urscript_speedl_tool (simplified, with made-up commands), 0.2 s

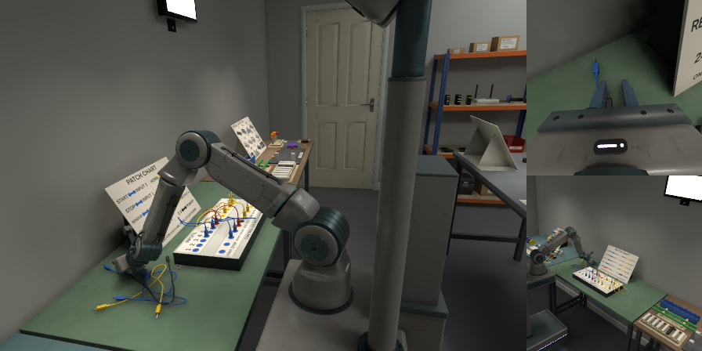R -508 624 932, -63 59 51, 63 0 78, 27. Base. Camera 639, -1 32 95, 100 5 0

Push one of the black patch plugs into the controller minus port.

speedl(in_tool([0.001, -0.009, -0.003, 0.00, 0.00, 0.00]), a=5)
rq_move(192)
set_base([0.000, 0.000, 0.00])
